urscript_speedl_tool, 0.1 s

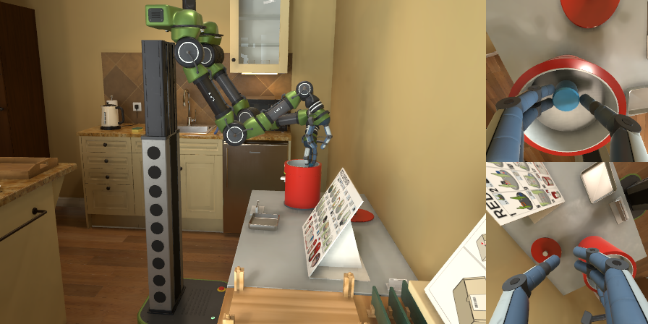R 322 324 1696, 1 100 0, -84 1 54, 20, tips 0 -19 146, 12 18 147, -12 18 147. L 316 451 1873, 0 100 1, -45 1 -89, 37, tips 0 28 145, 12 -26 146, -12 -27 146. Base. Camera 656, 0 23 97, 100 -1 0

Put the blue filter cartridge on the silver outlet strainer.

speedl(in_tool([-0.001, 0.005, -0.003, 0.00, 0.00, 0.00]), a=5) # right
rq_move(216) # right
set_thumb([0.000, 0.000, 0.000]) # right
set_index([0.000, 0.000, 0.000]) # right
set_middle([0.000, 0.000, 0.000]) # right
speedl(in_tool([0.003, -0.002, -0.005, 0.04, 0.01, -1.95]), a=5) # left
rq_move(181) # left
set_thumb([0.000, 0.000, 0.000]) # left
set_index([0.000, 0.000, 0.000]) # left
set_middle([0.000, 0.000, 0.000]) # left
set_base([0.000, 0.000, 0.00])
